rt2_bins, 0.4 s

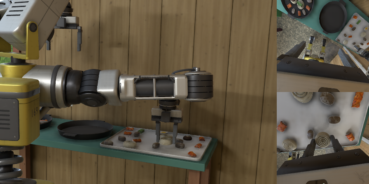R 319 -445 47, 0 0 -100, -17 -98 0, 50. L 402 -31 372, 0 0 -100, 0 -100 0, 110. Base. Camera -944 -415 422, 99 6 -16, 7 -100 3

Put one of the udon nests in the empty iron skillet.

0 166 183 138 128 128 128 144 128 128 128 128 128 128 0 128 128 128
